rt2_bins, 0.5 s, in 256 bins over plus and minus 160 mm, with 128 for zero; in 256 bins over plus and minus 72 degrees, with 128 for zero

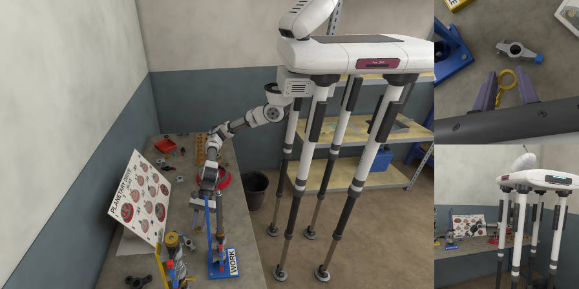R 581 414 46, 18 68 -71, 97 -26 0, 29. Base. Camera 434 1014 845, 8 -84 -54, -100 -7 -3

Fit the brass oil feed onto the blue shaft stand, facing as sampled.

0 122 132 212 128 128 124 211 128 128 128
